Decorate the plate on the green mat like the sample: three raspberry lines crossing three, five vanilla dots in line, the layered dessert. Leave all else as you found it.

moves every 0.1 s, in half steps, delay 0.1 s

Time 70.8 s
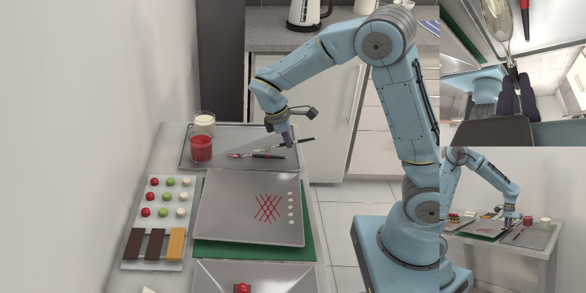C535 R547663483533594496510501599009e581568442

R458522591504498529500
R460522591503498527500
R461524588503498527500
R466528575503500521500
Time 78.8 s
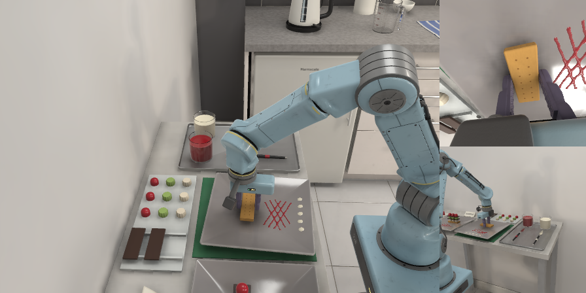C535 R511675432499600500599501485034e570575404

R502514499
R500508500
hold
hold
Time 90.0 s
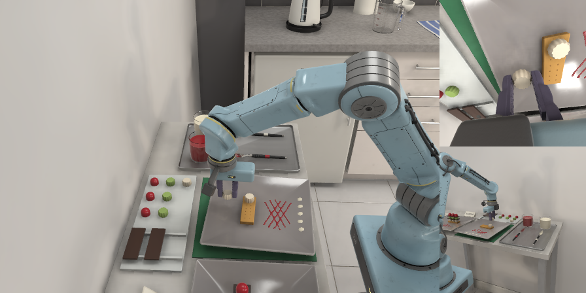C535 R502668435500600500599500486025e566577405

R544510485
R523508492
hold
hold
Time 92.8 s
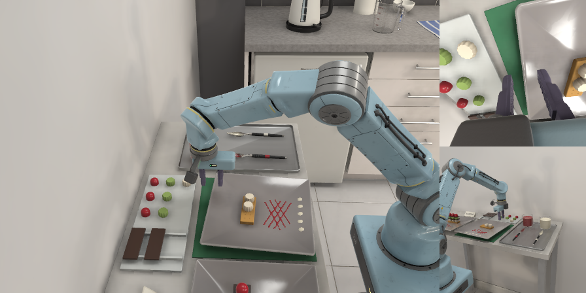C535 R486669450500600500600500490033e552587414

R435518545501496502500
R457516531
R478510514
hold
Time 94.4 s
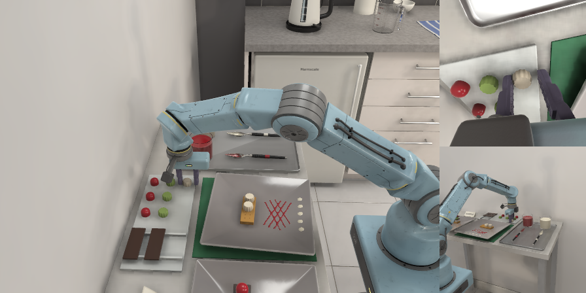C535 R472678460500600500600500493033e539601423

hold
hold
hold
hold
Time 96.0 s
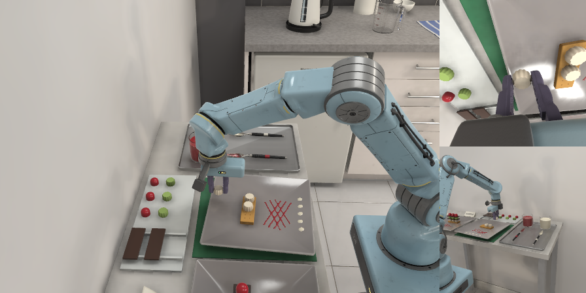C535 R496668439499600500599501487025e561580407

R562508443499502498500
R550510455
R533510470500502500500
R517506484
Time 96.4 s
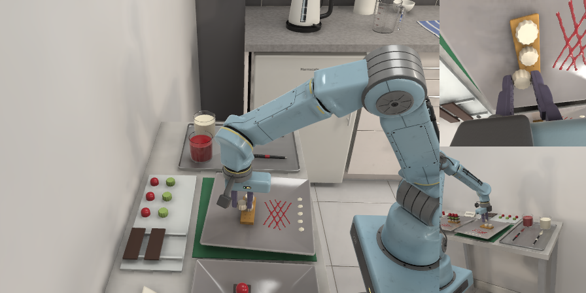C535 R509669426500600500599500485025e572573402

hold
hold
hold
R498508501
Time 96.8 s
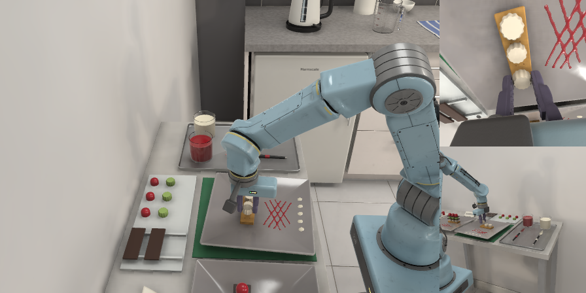C535 R512670424500600500599500484025e574573401

R500516500
R500520500
R500518500
R500512500
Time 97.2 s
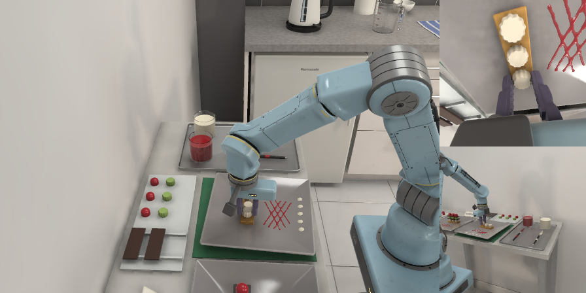C535 R512673424500600500599500484025e572574400

R500506500
R500504500
hold
hold
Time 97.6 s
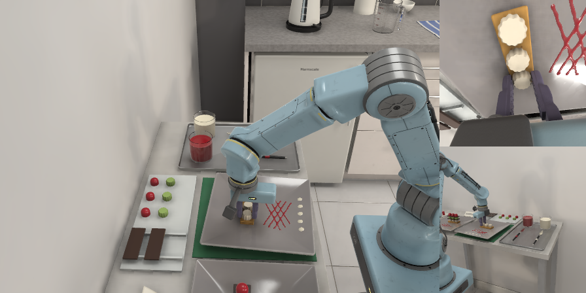C535 R511674424500600500599500484025e571574400

R500500500500500500508
hold
hold
hold
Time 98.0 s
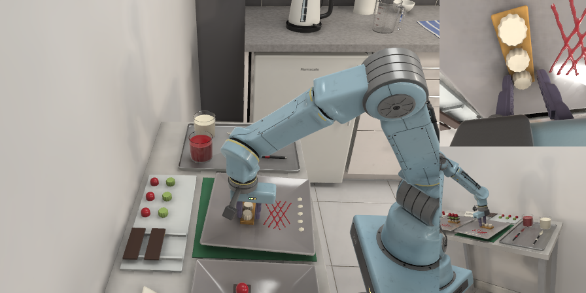C535 R512674424500600500599500484033e571574400

R500496500
R498474501
R489456500500500500507
R462466489500498500500
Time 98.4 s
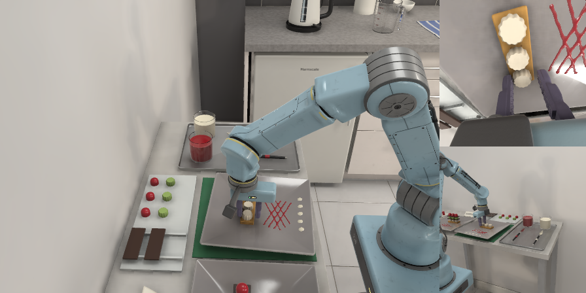C535 R511672424500600500599500484033e573574400

R429490475500496500500
R411502468502496499500
R406502468500496500500
R404506467500494500500
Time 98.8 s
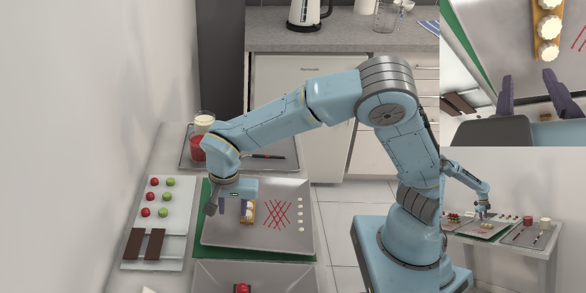C535 R495668419500600500599500487040e562581397

R404510467
R403510465498496501500
R405510469498494501500
R405512469
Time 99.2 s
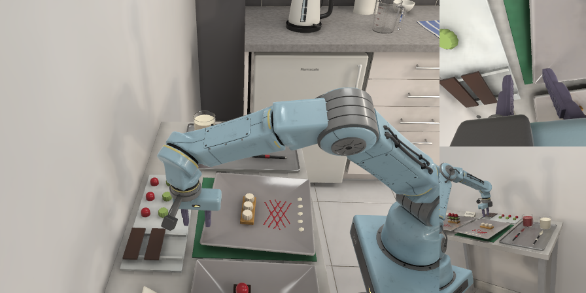C535 R474669412501600500600499490040e548595396

R409518469501496502500
R429520475
R451516485
R474508492
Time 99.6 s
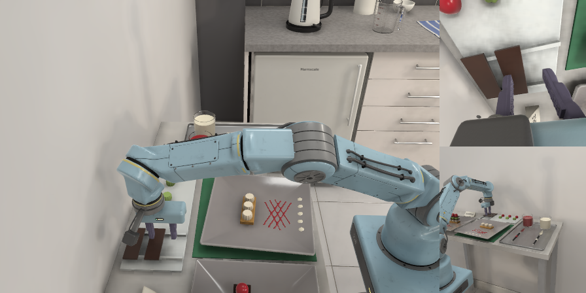C535 R457673406500600500600500493040e536611398

hold
hold
hold
R503510501500498500500
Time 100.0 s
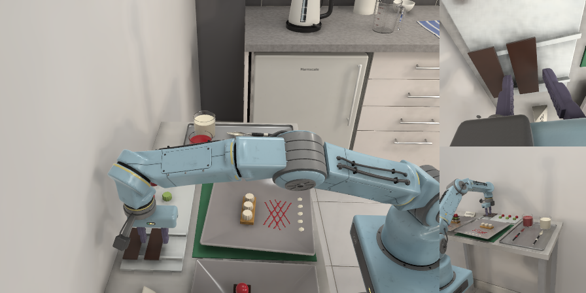C535 R455673405500600500600500493040e535612399

R503518503
R503518501
R502514499
R502510499
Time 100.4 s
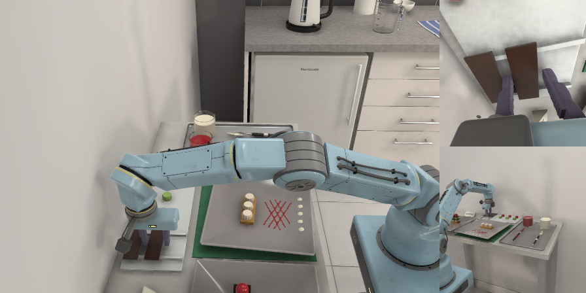C535 R455676405500600500600500494040e535613398

hold
R502500499
R502500499500500500493
hold
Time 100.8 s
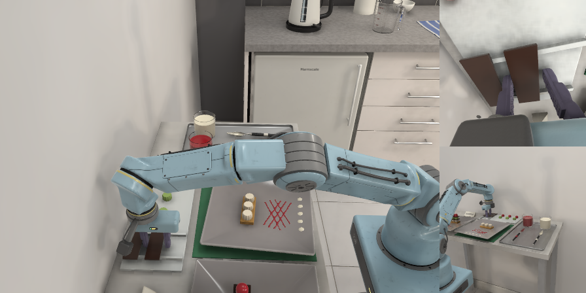C535 R456677405500600500600500494040e535612398

hold
hold
hold
hold
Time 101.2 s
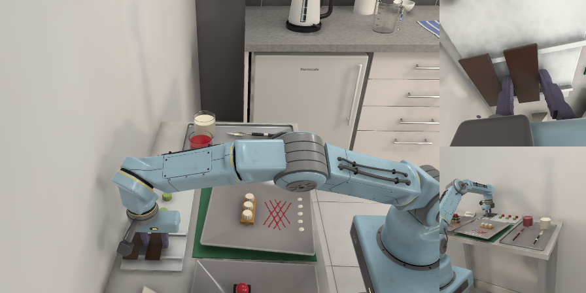C535 R456677405500600500600500494034e535612398

R500474500
R506452504
R532456518
R562474529500502500500
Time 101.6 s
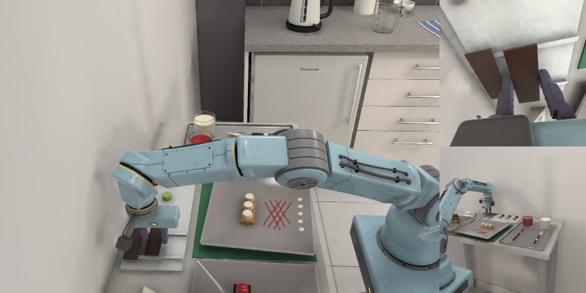C535 R457671406500600500600500494034e539607398

R581482538500504500500
R592488544500506500500
R595492545499506498500e564432500
R596494547499506498500
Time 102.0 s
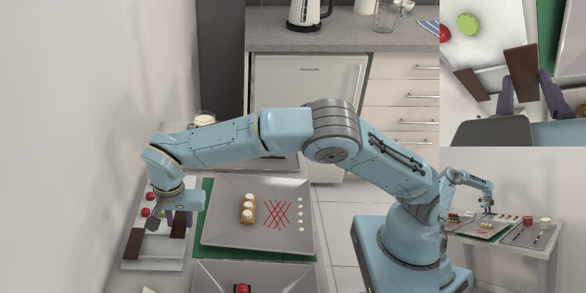C535 R473668414499600500600501491034e549593398

R596494547500506500500
R596494547502506499500
R594500543
R590508543499504498500
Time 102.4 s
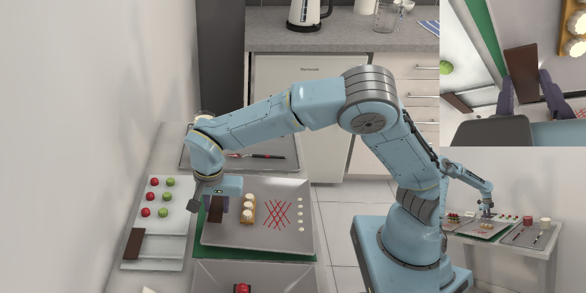C535 R497667425499600500599501486034e566577401

R576510538
R552510527
R526508514502500499500
hold
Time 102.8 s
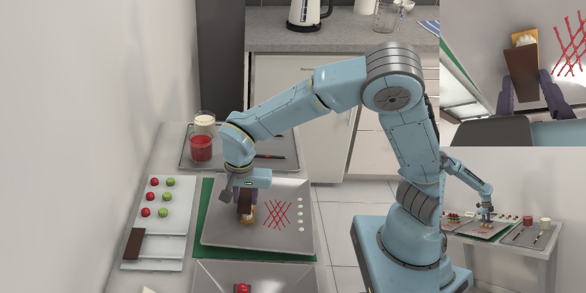C535 R511669432500600499599500485034e573573405

hold
hold
R500508500
R500518500
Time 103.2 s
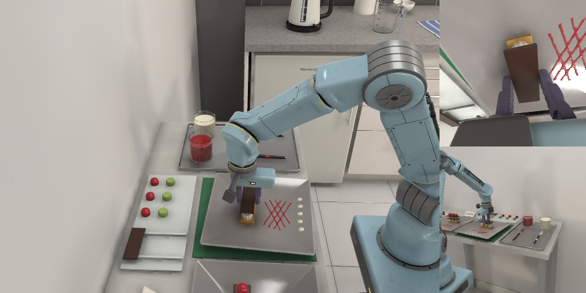C535 R512670432500600500599500485034e572573404

R500516500
R500508500
R500504500
R500502500
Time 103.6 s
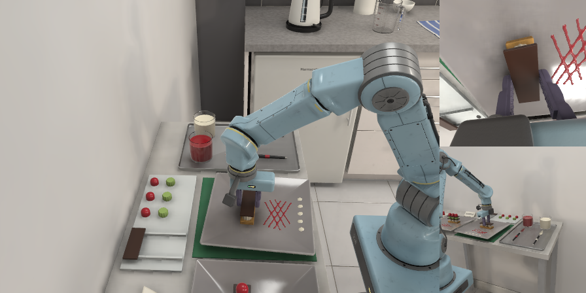C535 R512672432500600500599500485034e571574404

hold
hold
R500500500500500500506
hold
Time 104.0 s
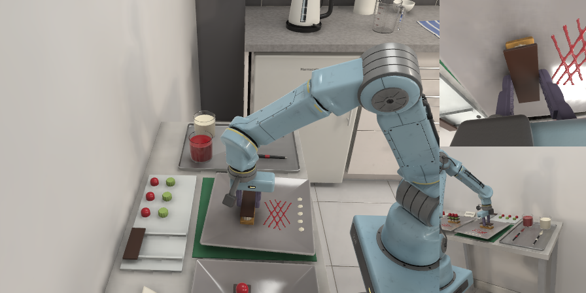C535 R512672432500600500599500485034e571574404

hold
hold
R498486501
R496462500
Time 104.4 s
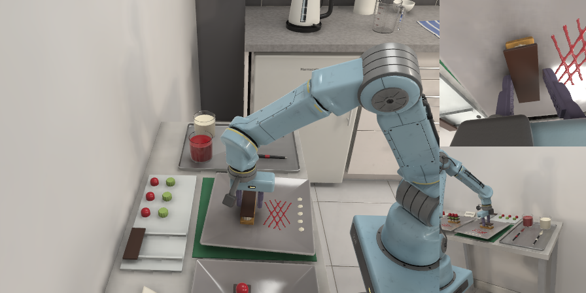C535 R512672432500600500599500485040e571574404

R478458501500500500493
R449478499500498500500
R422498498500496500500
R411504498500496500500
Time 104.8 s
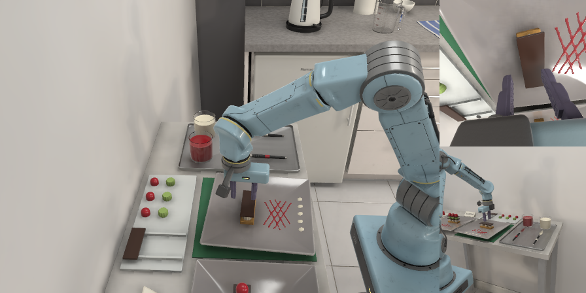C535 R504666432500600500599500486033e567576404

R406506501500496500500
R407512498500494500500
R409514497
R410514499500496500500
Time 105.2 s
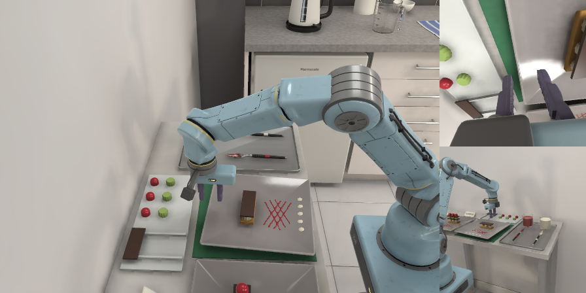C535 R486667432501600500599499489033e555585405

R408516500500494500500
R411520498
R425520499499498503500
R445518501499498503500
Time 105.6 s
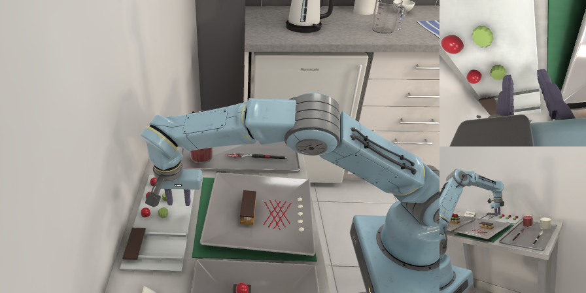C535 R466670431501600500600499492033e541600408

R468512501
hold
R497500499
hold
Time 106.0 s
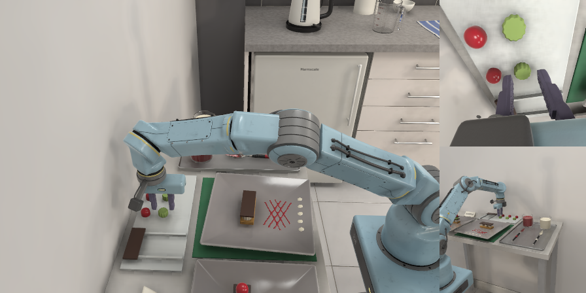C535 R458673431500600500600500493033e535608411

hold
R500510500
R500520500
R500524500
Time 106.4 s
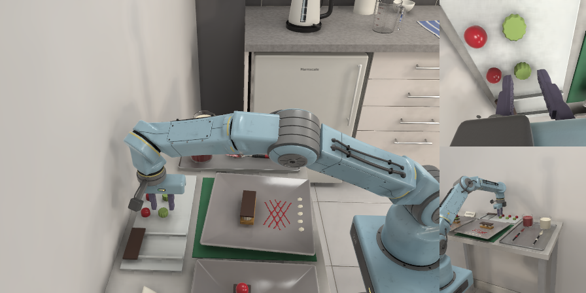C535 R458673431500600500600500493033e535608411

R502518499
R504510498
R504504500
hold
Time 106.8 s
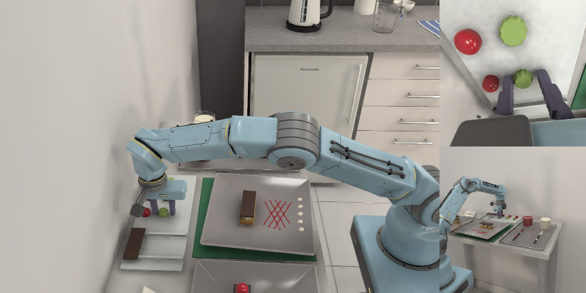C535 R458678431500600500600500493033e534609411

hold
R500500500500500500491
hold
hold
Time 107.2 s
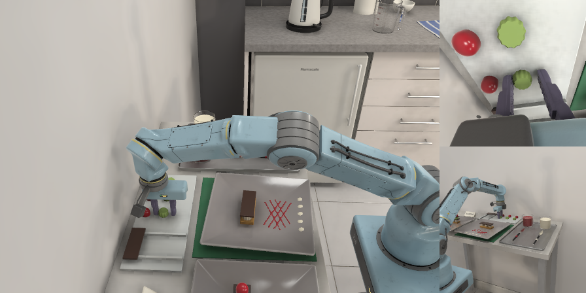C535 R458678431500600500600500493031e535609410

hold
hold
hold
R500476500
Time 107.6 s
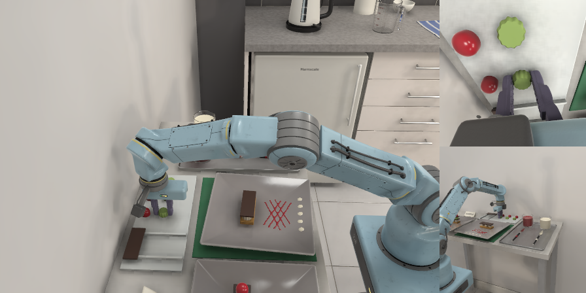C535 R458678431500600500600500493025e535609410

R504452500
R533452505
R565468508500502500500
R586474511500504500500e561426475
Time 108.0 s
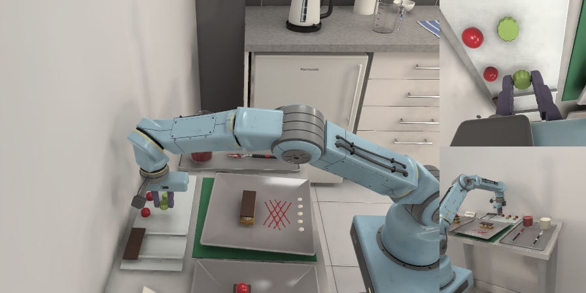C535 R461670432500600500600500493025e538604410

R592480515502506499500e564428477
R596484514e567432487
R598486513500504500500e567436494
R598488513499506498500
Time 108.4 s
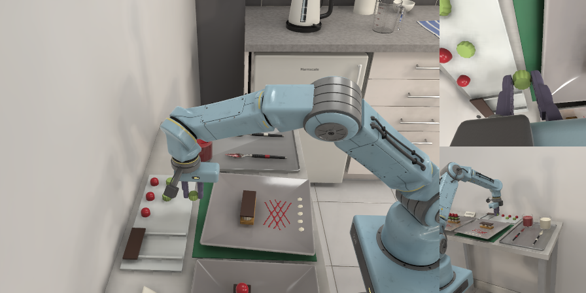C535 R481666435500600500599501490025e552588406

R596490514499506498500
R597498515502506499500
R590504514
R570508510499502498500
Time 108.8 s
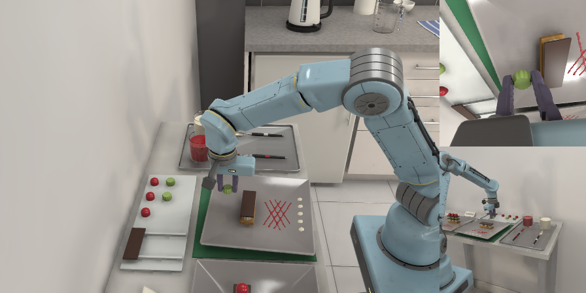C535 R505665438499600500599501485025e570573407

R549510506
R523506503
hold
hold
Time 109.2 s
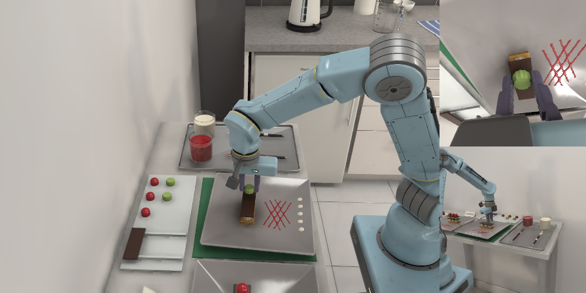C535 R514666439500600500599500485025e574571408

R500500500
R500502500
R500506500
R500512500
